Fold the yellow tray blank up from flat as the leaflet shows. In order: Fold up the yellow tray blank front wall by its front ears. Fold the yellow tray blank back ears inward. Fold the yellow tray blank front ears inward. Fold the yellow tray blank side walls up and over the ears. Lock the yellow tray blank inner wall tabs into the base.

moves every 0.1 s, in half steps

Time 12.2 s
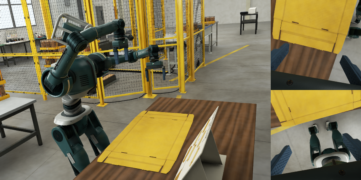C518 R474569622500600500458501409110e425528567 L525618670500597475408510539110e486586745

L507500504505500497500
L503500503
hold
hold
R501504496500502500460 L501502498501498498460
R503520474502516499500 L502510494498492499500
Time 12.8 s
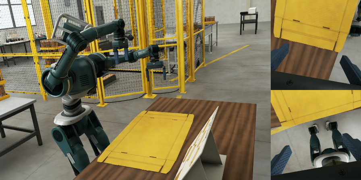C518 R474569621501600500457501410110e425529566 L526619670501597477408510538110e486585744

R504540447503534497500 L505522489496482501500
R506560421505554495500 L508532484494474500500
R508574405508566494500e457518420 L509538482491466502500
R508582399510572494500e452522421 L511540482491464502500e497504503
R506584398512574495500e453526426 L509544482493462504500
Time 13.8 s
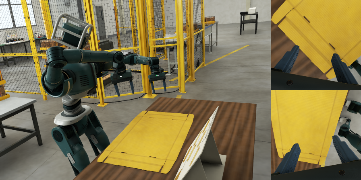C518 R478606578513598512401513503070e406542533 L530638662511595470402505481070e486591744

R509594411522586502500e472574441 L508550484492456514500
R508596413526590505500e472588441 L506552485491456518500
R508598415527594507500e471586451 L506550485491456520500
R509602420531598508500e471588459 L504554485490454522500
R510604424533600509500e477580469 L504554485490452524500
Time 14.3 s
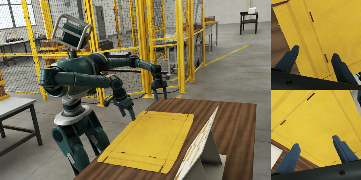C518 R480635553523595521442496581070e399563520 L532653658508594466420486441070e488596740

R508606430536600512500e485566479 L504554485487452526500
R507608436540600515500e493554488 L505556487485454527500
R506608444540594515500 L505556489483456525500
R506604452538580514500 L503554488482462522500
R505586466526548505500 L503544490486476513500
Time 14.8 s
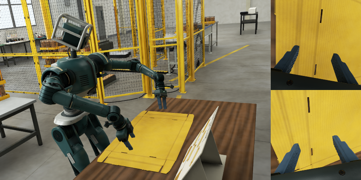C518 R482663536533590530523462589070e397579517 L533667654503590456455462419070e488602738

R504564478513518497500 L503532495490490506500
R503532488 L501516498
hold
L500500500
hold
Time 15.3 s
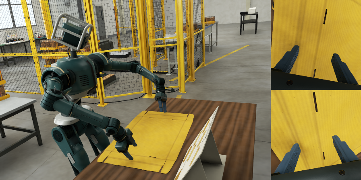C518 R482671533536587532530456585070e398586517 L533672653503588452460457419070e488604738

R500504500 L500502500
R500518500 L500516500498502499500
R499532502 L498532499
R499536502 L498536499
R501532502 L501528498
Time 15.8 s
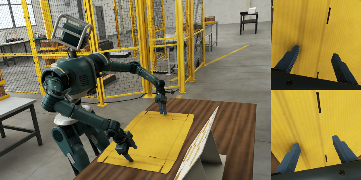C518 R482674533537588531530457585069e399587517 L533675653503587451459457420070e488606737

R501532502502498501500 L501524498
L501522498
R501532504 L501522498
hold
R498530506 L498522499
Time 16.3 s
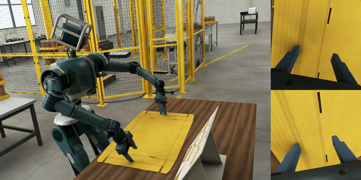C518 R482675533536588530530458586067e400587517 L533676653504588452459457420068e488606737

R487524509508498500500 L491520504497502505500
R471518517512498501500 L476516512495502511500
R438516531521500506500 L449516528493502519500
R403514545526502511500 L423514542491502525500
R391514552530504512500 L411514547489502528500
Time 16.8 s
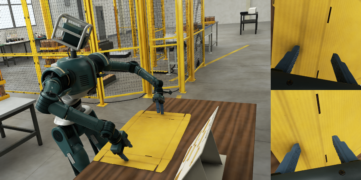C518 R473674537536585538530451582069e390588515 L526675658496585447461450423069e484605743

R394514551532504513500 L412514545488502530500
R394514551532506513500e422506496 L410516545490502530500
R396514551530506512500 L412516543490502529500
R411516547522504510500 L422518535494502523500
R432520538514502508500 L438520525
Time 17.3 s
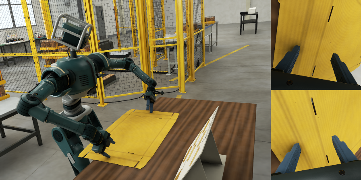C518 R452673546535578552536438570068e370588514 L509674668483578439470437428068e474600754

R457520528 L460522512
hold
R486518515 L481520501
hold
R487516511509500506482 L483516502499500510482
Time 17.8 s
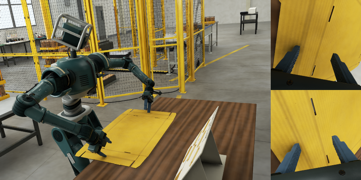C518 R447673548535577553537437568068e366588515 L505674670481577439471436429068e472599756

R481498503512500503500 L486500513495500511500
R472478495519504497500 L489482528486496513500
R448472484531510485500 L479474555472490513500
R418478474539516479500 L466478582459484514500
R399488476540522473500 L452490595453480513500
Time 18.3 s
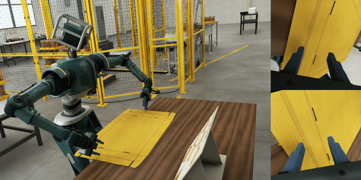C518 R435669545543563564535422552050e353589518 L499670681478563425482422440050e465592762

R395496481541524469500 L448498594451478512500
R398510486544524466500 L448512590447476511500
R410524489545524462500 L453526579444474508500
R432546492542524459500e574560478 L462548558441474503500
R459562500537522460500 L471564532444478502500
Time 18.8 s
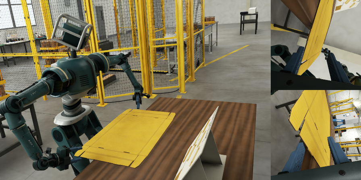C518 R411673541570520568515402514050e350592519 L487675703494519402499402481050e461595764

R508556531529516468500 L482552473460488502500
R557530558513508481500e538568506 L493526417479496501500e516560471
R573506562504502493500 L500508405
R555502550 L501502426
R534500528 L499500458
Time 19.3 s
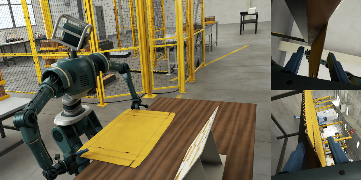C518 R419680551577499564499400500050e362608519 L485682690500500400500400500050e465611757

hold
hold
hold
hold
R495502503499500502460 L494500500500500500460
R493502504499500502460 L489500501500500500460
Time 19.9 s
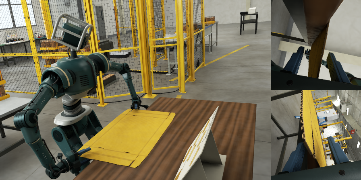C518 R422680554577500564500400500050e362608519 L484681686499500400500400500049e465610757

R493500504502500501460 L491500502499500502460
R498500501502500501460 L498500501500500500461
L499500502500500500500
R500500500
hold
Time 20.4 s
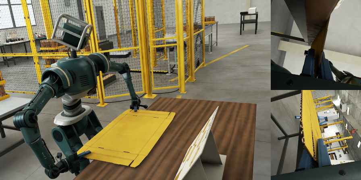C518 R421680554577500564501400500005e362607519 L483681686499500400500400500004e465610758

R500496500 L500500500
R502480501502500507500 L500486500504500507500
R504454499508500517500 L502458499508500517500
R512416495513500528500 L510416494513500528500
R521388489517500538500 L521386489517500538500
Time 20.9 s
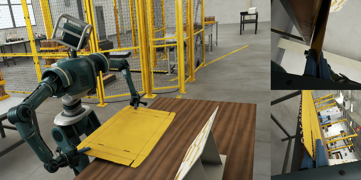C518 R422671554576505564511401495003e355598518 L484672686499505400511401495003e463600762

R538378483518500542500 L536376482518500540500
R549380478520500541500 L548378475517500539500
R561384473520500541500 L560380470516500541500
R563388471520500541500 L562384469515500543500
R556392475523502545500 L552390474516500548500
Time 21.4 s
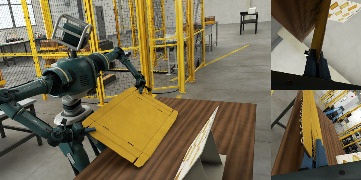C518 R435640548571523567547414480003e339582524 L497641680495522403546414478003e455578767

R547394479529504549500 L543392478517498552500
R535402484533508556500e509484498 L531398483519496561500
R526410488537510563500 L522406485522494568500
R521420491539510570500 L518414488521492576500
R516432494542514577500 L513424491526488583500
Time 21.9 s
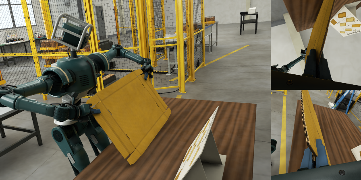C518 R443615544561534572576449459004e340579523 L505617676485535408580449467004e455573766

R511446497545516582500 L508438494527484588500
R499464502546518584500 L498456499528482590500
R490482506543516582500 L489474503529484586500
R502510501528504559500 L505500497522496559500
R525538490511486530500 L528528489510510525500
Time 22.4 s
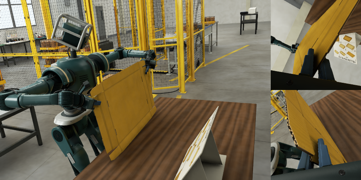C518 R445602543546541579579522442011e348583520 L506605676468542415594523475011e462583764

R545560479500476506500 L549548480499520502500
R557578472499474498500 L560562470496522493500
R566570468502478499500 L571556467496520499500
R563542471505484503500 L566530468498516506500
R552528476508490510500 L555516473501508511500
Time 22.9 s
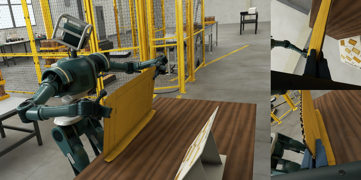C518 R459612537532542585588520458003e372598515 L521615669454542422589521459003e480609745

R544526481507494514500 L545514477503504511500
R528520489504498509500 L527510484
R511516497 L510504492499500502500
R502512501
hold
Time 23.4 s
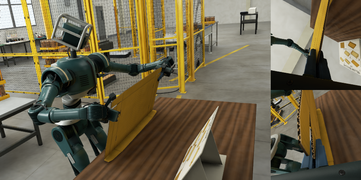C518 R465614534527540587588527461003e382601516 L527616666450541424586527458003e486610736

R499510502499500498500 L499500498497500497500
R481502509493500486500 L481492508491498485500
R460494518485500469500 L458482518483498469500
R441494528482500458500 L441482526478498457500e427464597
R434502530481500456500 L435490528477500453500e414428606
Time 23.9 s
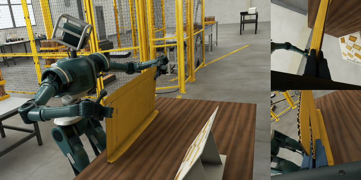C518 R458612537535542584591507458003e368597515 L520614670458542420590507457003e478607749

R432508532481500456500 L435496528479500453500e410388598
R434516532481500456500 L433506528479500453500
R436530531480500458500 L436524523481502456500
R440540530480500458500e429432535 L442540522483502454500
R445548529481500456500e437450537 L446548523484500452500
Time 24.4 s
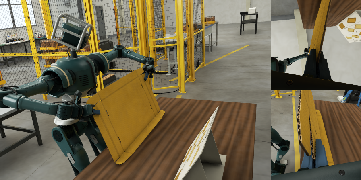C518 R441617544553539575584462460003e342578523 L503618677475537411584462460003e458572765

R451562529477498453500 L451564522482498450500
R456582526476498448500 L458584520479498445500
R463594523475498446500 L464598518478498442500
R466604520475498446500 L469608515480498443500
R466610520477498446500 L469614515480498443500
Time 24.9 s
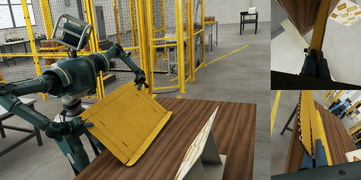C518 R430638550569526567555421474003e336576526 L492639683490524403556421475003e454573767

R466616520479498447500 L470620513479498445500
R464622519478498449500 L470626513479496447500
R469628517478496451500 L475632510479496447500
R478630513478496451500 L483632508480496449500
R487608509483496461500 L493608502484496459500
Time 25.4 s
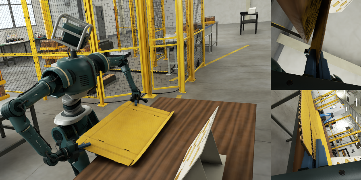C518 R423670553577506563512401494003e353597519 L484671686498505400513401495003e463599762

R492576506488498474500 L498576499489496472500
R495540503493498488500 L501540498495496486500
L503516497
R499504502
hold
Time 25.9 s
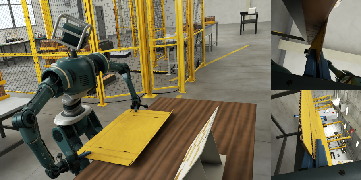C518 R422680554577499563499400501003e360608520 L484681686498499400499400501003e464611758

L500500500500500500500
hold
hold
hold
L500500500
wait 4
R500502500501498502525 L500500500500500500525
hold
